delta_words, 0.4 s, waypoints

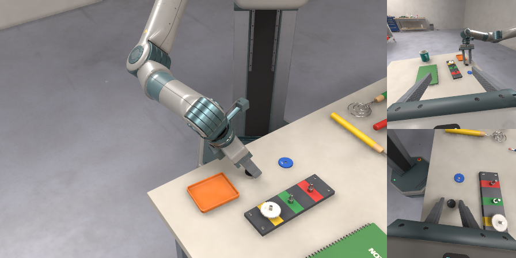R 114 821 771, 45 87 23, 45 0 -89, 46. L 488 607 715, -88 41 -23, -31 -14 94, 128. Camera 846, -3 66 75, 100 4 0

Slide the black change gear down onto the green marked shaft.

R right 4 down 8 away 2 tipaway 0 L right 0 tipaway 0
